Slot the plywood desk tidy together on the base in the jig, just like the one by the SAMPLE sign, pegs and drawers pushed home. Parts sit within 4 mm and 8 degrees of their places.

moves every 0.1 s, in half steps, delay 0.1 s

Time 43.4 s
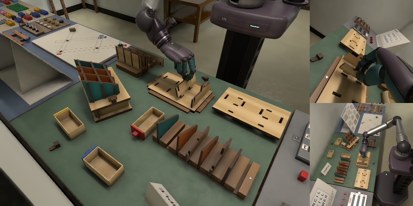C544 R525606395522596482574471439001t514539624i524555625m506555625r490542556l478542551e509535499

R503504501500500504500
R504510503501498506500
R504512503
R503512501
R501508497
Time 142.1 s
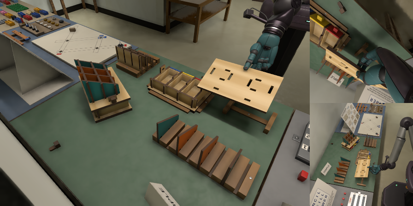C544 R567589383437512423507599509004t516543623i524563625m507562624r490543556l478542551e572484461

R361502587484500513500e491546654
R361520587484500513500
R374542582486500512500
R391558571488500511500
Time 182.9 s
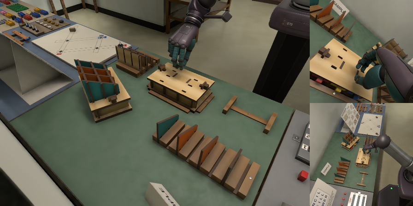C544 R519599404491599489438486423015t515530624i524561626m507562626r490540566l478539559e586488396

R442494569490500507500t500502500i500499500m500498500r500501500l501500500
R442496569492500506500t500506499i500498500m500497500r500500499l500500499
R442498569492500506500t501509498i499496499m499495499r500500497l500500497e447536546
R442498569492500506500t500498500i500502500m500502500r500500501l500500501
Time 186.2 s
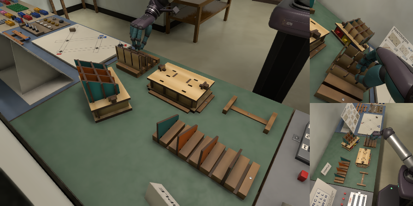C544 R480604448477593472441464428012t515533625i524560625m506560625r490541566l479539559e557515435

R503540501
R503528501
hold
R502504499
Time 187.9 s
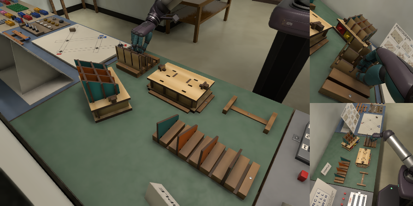C544 R480611447476593471441463428002t515539625i524556626m506556625r490541561l479540555e556520436

R503494501r500501497l500501498
R503480501
R503462501
R502442499r500501499l500501499
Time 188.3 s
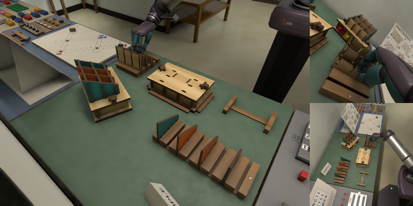C544 R480610447476593471441463429002t515539625i524556626m506556625r490541557l479541552e556520436

R504428498e513458482
R513426486502500499500
R526428473507500496500r500501499
R549432443511500492500
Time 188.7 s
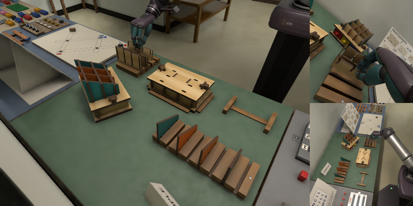C544 R480601447476593471441463428001t515539624i524555626m506555625r490542557l478542551e558514434

R572438419516500487500
R590446396520500483500
R600454386522498482500
R606464379524498481500
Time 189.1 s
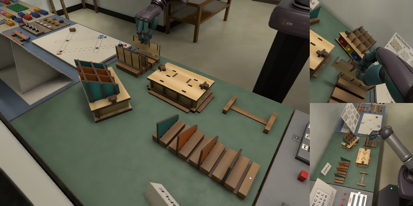C544 R489591436482596478439472426001t515539624i524555626m506555625r490543556l478542551e565500420

R609472377526498480500e609432386
R611484376525500478500
R609498377525500478500
R599516387522500482500t501514495
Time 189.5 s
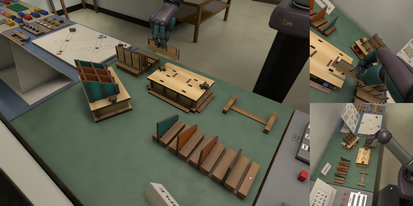C544 R506587417492599491437488423001t515539624i524555626m506555625r490543556l478542551e582488402

R585534403519500485500
R561544432514500488500
R538544460
R518532483
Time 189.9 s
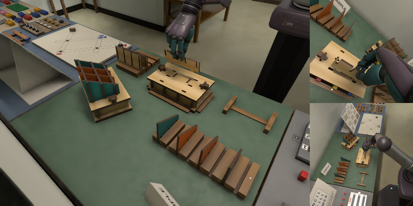C544 R521591401501600502437503423001t515539624i524555625m506555625r490543556l478542551e596485390

hold
hold
hold
hold
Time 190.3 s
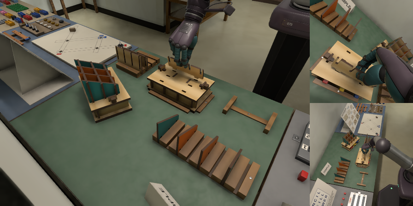C544 R523595399503600504437505423001t515539624i524555625m506555625r490543556l478542551e596487388

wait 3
R498500501
hold
hold
R501498502
hold
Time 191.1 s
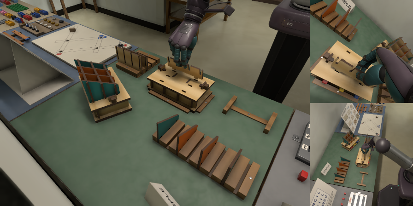C544 R523595399503600504437505423001t515539624i524555625m506555625r490543556l478542551e596487388

hold
R504504503
R504510503
R504514503
R501512502
R499508503
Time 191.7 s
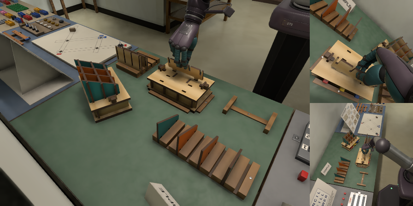C544 R523596399503600504437505423001t515539624i524555625m506555625r490543556l478542551e595487388

R498504505
R497502506
R496500505
R499500498
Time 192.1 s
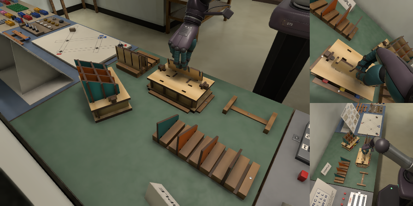C544 R523597399503600504437505423001t515539624i524555625m506555625r490543556l478542551e594488388

R502500495
R499500489
R497500490
R498500496494500506500
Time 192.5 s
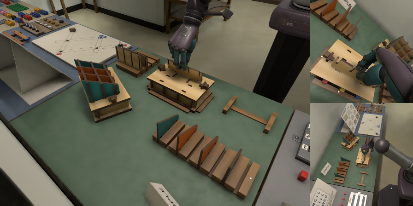C544 R522597399503600504437505423001t514539624i524555625m506555625r490543556l478542551e594488388

R505500504487500509500
R513500516477500517500e483496518
R518502522473500521500
R516502521478500518500
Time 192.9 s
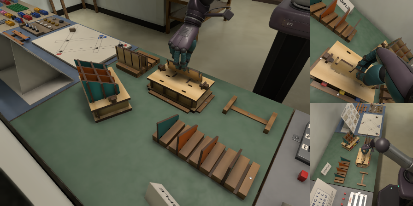C544 R522598398499600498437498423001t514539624i524555626m506556625r490543556l478542551e593488389

hold
hold
hold
hold
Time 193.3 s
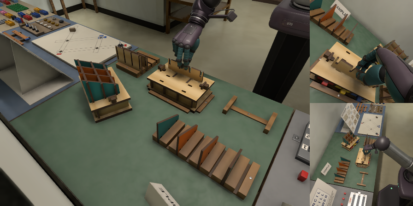C544 R524598400491599489437486423001t514539624i524555626m506555625r490543556l478542551e591488392

hold
R502500504496500502500
R505504504494500506500
R506506506490500507500
R506504508490500507500t500510497i499494498m500495498
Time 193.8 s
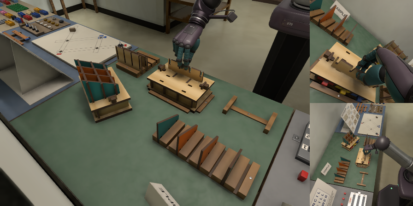C544 R524598401490599487438484424001t514539624i524555626m506555625r490543556l478542551e590488392

R504502507492500506500t500504499i500498499m500498499
Rt500499500i500501500m500501500
Rt500497500i500504500m500503500
R501500502t500496500i500505500m500505500
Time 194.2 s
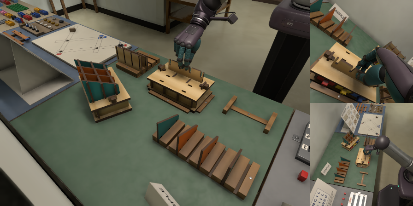C544 R524599401487598483438479424003t514538625i524556625m506556625r490543556l478542551e588489393

hold
Ri500502500m500502500r500499502l500499501
Rr500499504l501497503
Rr500497505l501498505
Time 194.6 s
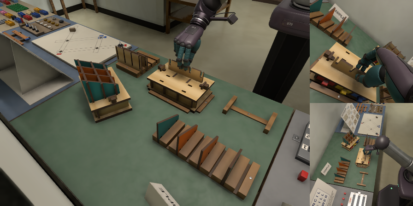C544 R524599401487598483438478424012t514534625i524561625m506561625r490542557l478541552e588489393

Rt501499500r500499506l500499503
Rl500500502
Rr500501503l500500502
Rr500500502
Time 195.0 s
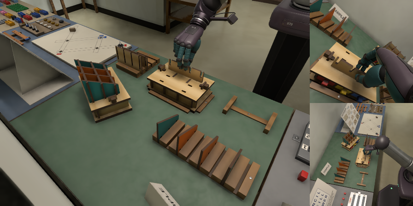C544 R524599401487598483438478424012t515533625i524561625m506561625r490540564l478539556e588489393

Rr500500502
Rl500500502
R501496502
R501484502
R497470504l501500501
R483456516
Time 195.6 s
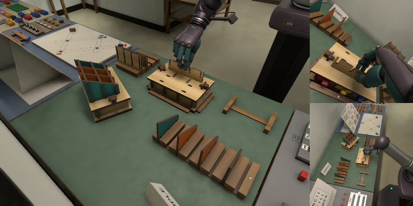C544 R524599401487598483438478424012t515533625i524561625m506561625r490541566l478539559e588489393

R463450533496500502500
R432452556496500505500
R409458575494500506500
R391470589492500506500e429536558
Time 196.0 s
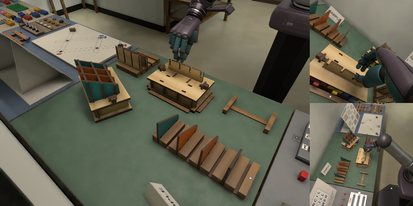C544 R519591405486597482439477425012t515533625i524561625m506561625r490541566l479539559e588486397

R383478596492500506500e419550565
R380488599491500509500e416560572
R380498599491500509500
R380510599491502509500
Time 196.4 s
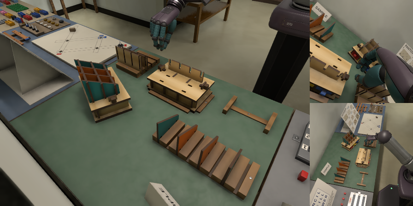C544 R501587419483596478440472425012t515533625i524560625m506561625r490541566l479539559e576492407

R384522597491502509500
R396538586492502506500
R414550573492500506500
R440552550
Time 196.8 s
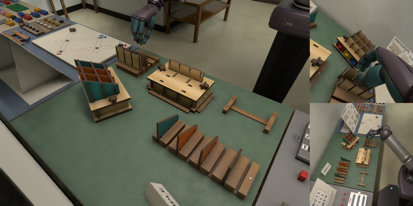C544 R482590434479594474440466427012t515533625i524560625m506561625r490541566l479539559e563505422

R466548529
R486532512
hold
hold
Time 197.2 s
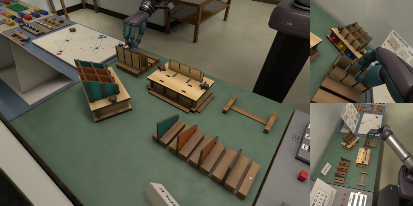C544 R474598440478593471441464428012t515533625i524560625m506561625r490541566l479539559e558515430

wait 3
R503498501
hold
R504498500
hold
hold
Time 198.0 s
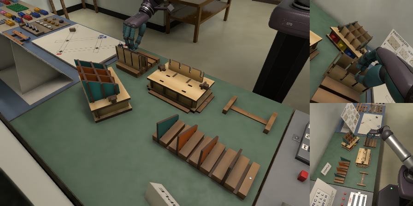C544 R474599441477593472441463428012t515533625i524560625m506561625r490541566l479539559e557516430

hold
hold
R503512501499500503500
R503528501
R503540501
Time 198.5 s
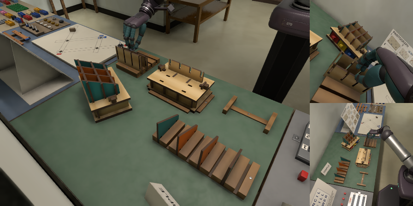C544 R474599440477593471441463428012t515533625i524560625m506561625r490541566l479539559e557516430

R503540501
R503528501
hold
hold
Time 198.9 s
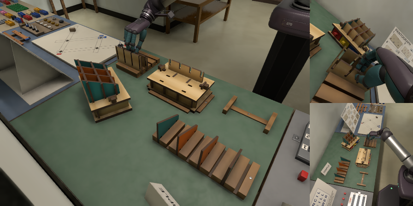C544 R474606441476593471442463428012t515533625i524560625m506561625r490541566l479539559e556520431

Rt500506500i500495500m500495500
hold
Rt500507500i500495500m500495500
Rt500502500i500494500m500497500
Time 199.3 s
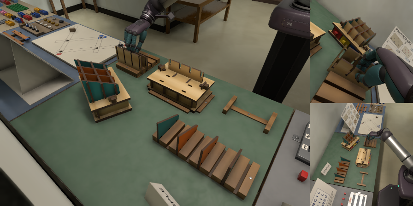C544 R474606441476593471442463428006t515536625i524557626m506557626r490541566l479539559e556520432

Rt500507498i499497499m500497499
Rt501512495i498495497m500495497r500500497l500500498
Rt502517493i498494496m499493496
Rr500500497l501500497
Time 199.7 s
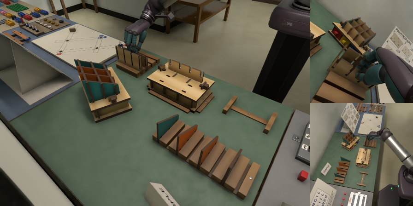C544 R474606441476593471442463428003t515538625i524556626m506556626r490541565l479539559e556520432

Rt502514495r500500497l501501497
hold
Rr500500497l500500498
Rr500500497l500500498
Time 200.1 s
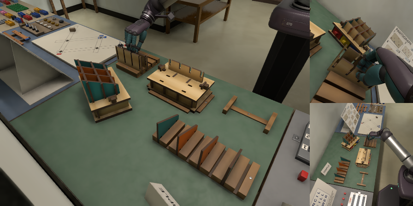C544 R474606441476593471442463428002t515539624i524556625m506556625r490541561l479540555e556520432

hold
R502494499r500501497l500501498
R502480499
R502460499
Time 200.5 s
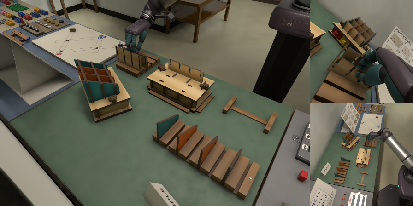C544 R474606441476593471442463428002t515539624i524556625m506556625r491541558l479540553e556520432

R503438501t501514495r499501499l500501499
R504420500
R510404493500502500500
R517390482503500496500e532428463
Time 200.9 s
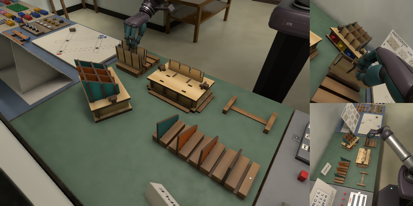C544 R474597440476593471442463428001t515539624i524556625m506555625r490542557l478541552e558515430

R539386454508500494500e549414434
R560394425514500488500
R584420397518500483500
R598448381524500481500
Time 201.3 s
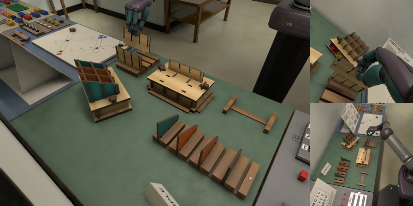C544 R479582435478594475440467427001t515539624i524556625m506555625r490542557l478541552e564502422

R606478372526500480500
R609500368526500480500
R610522370526500480500
R607538373525498478500e598484399
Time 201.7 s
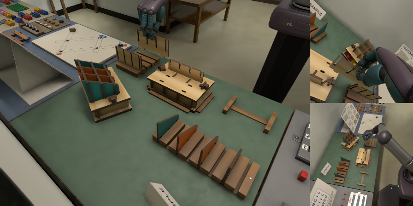C544 R497577413490599489437485424001t515539624i524556625m506555625r490542557l478541552e580490403

R599550382524498481500
R585558396520498483500
R564556423516500487500
R543550453
